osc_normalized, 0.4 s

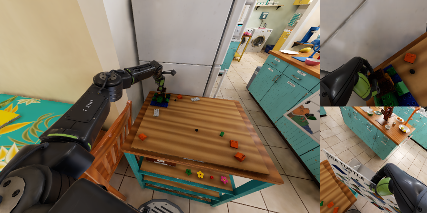R 478 -504 1289, 7 41 -91, 54 -78 -32, 0, tips 14 40 125, 18 53 126, 4 53 126, -13 50 121, -27 51 109. L 732 294 932, 0 -1 -100, -98 -20 0, 9, tips 18 -30 106, 18 -63 108, 7 -45 63, -10 -42 56, -22 -42 51. Base. Head 24 41. Camera 102 32 1359, 69 30 -66, 40 -92 0

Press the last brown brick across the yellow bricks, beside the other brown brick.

[-0.003, 0.001, 0.002, 0.000, 0.000, 0.000, 0.99, 0.000, 0.000, 0.000, 0.000, 0.000, 0.000, 0.000, 0.000, 0.000, 0.000, 0.000, 0.000, 0.000, 0.000, 0.000, 0.003, 0.005, -0.015, 0.000, 0.000, 0.000, 1.00, 0.000, 0.000, 0.000, 0.000, 0.000, 0.000, 0.000, 0.000, 0.000, 0.000, 0.000, 0.000, 0.000, 0.000, 0.000, 0.000, 0.000, 0.000, 0.000, 0.000]
